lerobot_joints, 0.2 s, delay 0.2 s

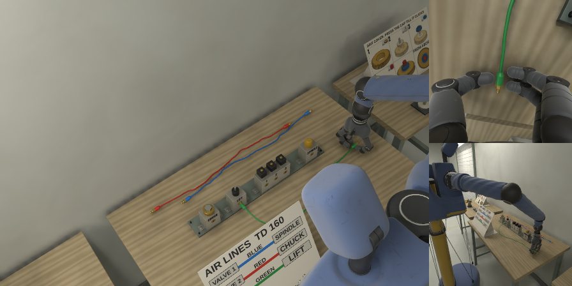R joints 87 75 -121 88 -56 0 93, 601 -729 6, 0 0 -100, 98 19 0, 22, tips 0 -23 158, 15 21 160, -15 22 160. Torso joints 892. Base. Camera -131 388 1675, 54 -31 -78, -60 -80 -9
{"j1.pos": 87.0, "j2.pos": 74.9, "j3.pos": -121.2, "j4.pos": 88.4, "j5.pos": -55.6, "j6.pos": -0.5, "j7.pos": 92.9, "grip.pos": 15, "thumb_x.pos": 0.0, "thumb_y.pos": -23.2, "thumb_z.pos": 158.3, "index_x.pos": 15.2, "index_y.pos": 21.2, "index_z.pos": 159.9, "middle_x.pos": -15.2, "middle_y.pos": 21.7, "middle_z.pos": 160.2, "t1.pos": 892.5, "forward.pos": 0.0, "left.pos": 0.0, "turn_left.pos": 0.0}

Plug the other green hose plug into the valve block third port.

{"j1.pos": 86.2, "j2.pos": 74.5, "j3.pos": -121.1, "j4.pos": 87.8, "j5.pos": -54.9, "j6.pos": -0.3, "j7.pos": 92.8, "grip.pos": 14, "thumb_x.pos": 0.0, "thumb_y.pos": -23.2, "thumb_z.pos": 158.2, "index_x.pos": 15.2, "index_y.pos": 21.7, "index_z.pos": 159.8, "middle_x.pos": -15.2, "middle_y.pos": 22.3, "middle_z.pos": 160.3, "t1.pos": 892.5, "forward.pos": 0.0, "left.pos": 0.0, "turn_left.pos": 0.0}
